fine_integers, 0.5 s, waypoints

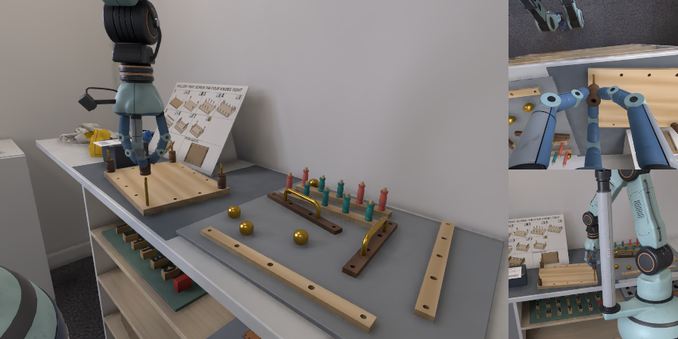R 286 197 124, 0 0 -100, 58 81 0, 16, tips 0 -16 146, 14 8 146, -14 8 146. Base. Camera 33 -362 284, 69 66 -30, 70 -71 3
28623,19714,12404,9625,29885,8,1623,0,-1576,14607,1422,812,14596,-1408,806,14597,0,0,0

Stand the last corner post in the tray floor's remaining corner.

28638,19734,10251,9633,29885,15,144,0,-563,14170,142,79,13897,-92,60,13866,-19,-17,-1
